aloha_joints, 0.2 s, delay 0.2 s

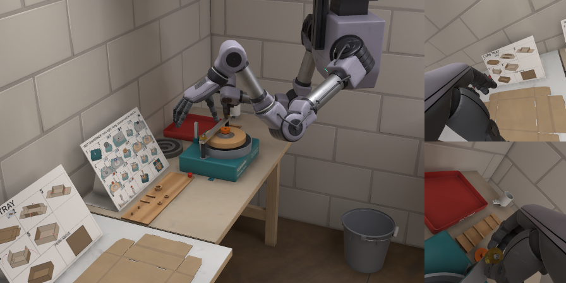R joints 5 8 101 -31 -110 91, 389 -421 184, 0 0 -100, -21 -98 0, 21, tips 12 28 124, 22 61 125, 5 65 125, -12 41 57, -27 38 52. L joints 54 27 96 28 -112 3, 593 425 528, 0 0 -100, -100 0 0, 96, tips 15 12 123, 26 -105 124, 5 -106 125, -16 -106 122, -40 -102 103. Torso joints 663. Base. Camera 725 1995 1202, -10 -90 -43, -99 12 -1
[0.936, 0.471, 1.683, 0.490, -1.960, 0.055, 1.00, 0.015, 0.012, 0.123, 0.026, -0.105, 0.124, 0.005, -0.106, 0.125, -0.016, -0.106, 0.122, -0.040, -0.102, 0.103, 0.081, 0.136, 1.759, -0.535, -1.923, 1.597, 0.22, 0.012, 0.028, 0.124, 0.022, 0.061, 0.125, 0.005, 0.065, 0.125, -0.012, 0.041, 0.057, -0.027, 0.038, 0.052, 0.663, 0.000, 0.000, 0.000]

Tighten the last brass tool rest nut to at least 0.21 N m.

[0.933, 0.473, 1.687, 0.492, -1.962, 0.057, 1.00, 0.015, 0.012, 0.123, 0.026, -0.105, 0.124, 0.005, -0.106, 0.125, -0.016, -0.106, 0.122, -0.040, -0.102, 0.103, 0.021, 0.146, 1.826, -0.521, -1.836, 1.470, 0.24, 0.012, 0.027, 0.124, 0.022, 0.062, 0.125, 0.005, 0.066, 0.125, -0.011, 0.041, 0.057, -0.027, 0.038, 0.053, 0.663, 0.000, 0.000, 0.000]
